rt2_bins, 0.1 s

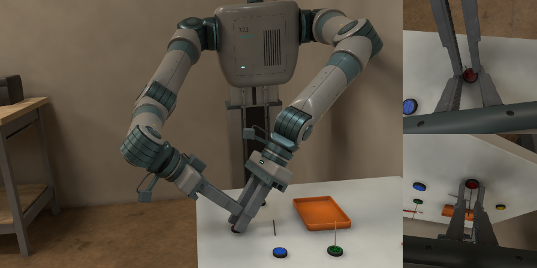R 737 -181 63, -20 70 -68, -96 -26 1, 16. L 735 -174 19, 15 -55 -82, -97 -25 0, 29. Camera 1529 -245 458, -96 0 -27, 3 100 -8

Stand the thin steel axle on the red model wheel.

0 128 128 128 128 128 128 224 128 128 128 128 128 128 218
